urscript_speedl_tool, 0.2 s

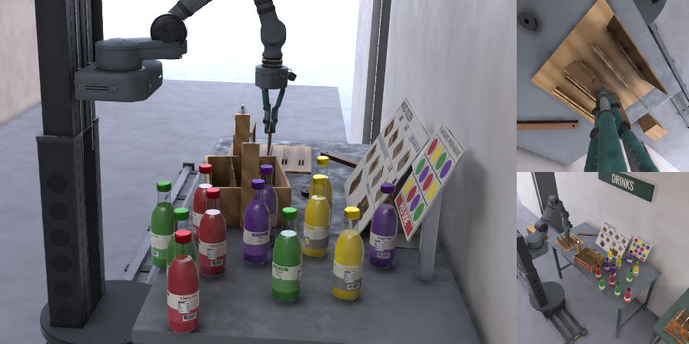R 51 570 2170, -1 100 0, -100 -1 7, 7. Base. Camera 660, 1 31 95, 100 -3 0

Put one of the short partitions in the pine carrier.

speedl(in_tool([-0.001, 0.000, -0.203, 0.00, 0.00, 0.00]), a=5)
rq_move(254)
set_base([0.000, 0.000, 0.00])
